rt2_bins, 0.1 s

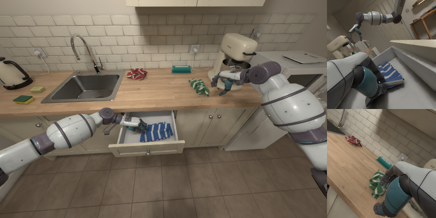R 752 -405 1042, 24 7 -97, 93 25 25, 56, tips 21 20 153, 30 97 155, 6 96 155. L 636 103 797, 0 -42 -91, 1 91 -42, 0, tips 21 -47 153, 30 -65 155, 6 -63 154. Base. Head -5 45. Camera 196 -7 1448, 70 -6 -71, -9 -100 0

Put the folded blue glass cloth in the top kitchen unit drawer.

0 128 128 128 128 128 128 134 128 128 128 128 128 128 128 128 128 128 129 126 130 128 128 255 128 128 128 128 128 128 128 128 128 128 128 128 128 128
